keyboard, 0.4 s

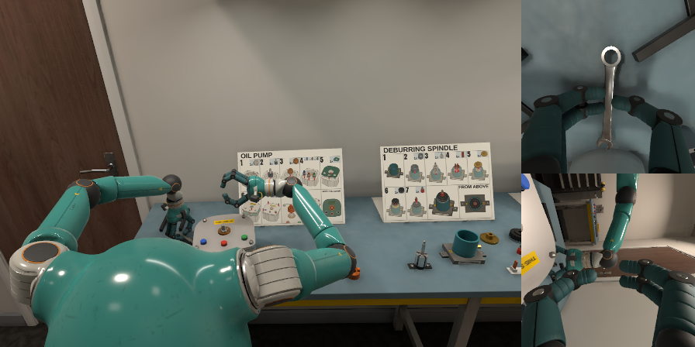R -165 572 996, -100 1 4, -1 -100 0, 28, tips 0 -23 130, 12 22 131, -12 22 131. L -350 812 1065, 1 100 0, 61 -1 79, 7, tips 0 13 129, 12 -11 131, -12 -11 131. Base. Camera 828, -3 46 89, 100 6 0

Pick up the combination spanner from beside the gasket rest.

R> x1 L> r5 x7 thumb 0 -1 0 index 0 1 0 middle 0 1 -1
